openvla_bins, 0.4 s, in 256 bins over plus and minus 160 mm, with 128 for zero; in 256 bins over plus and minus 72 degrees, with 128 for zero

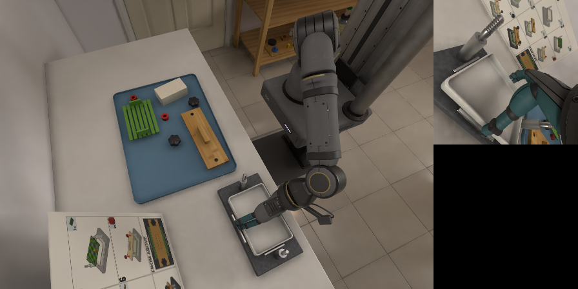R 111 188 619, -9 35 93, -91 36 -23, 81, tips 14 -19 99, 18 99 99, 4 99 100. Base. Camera 674, 1 -49 -87

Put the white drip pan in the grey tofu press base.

127 129 127 128 128 128 255 128 107 122 129 144 123 129 137 125 128 128 128
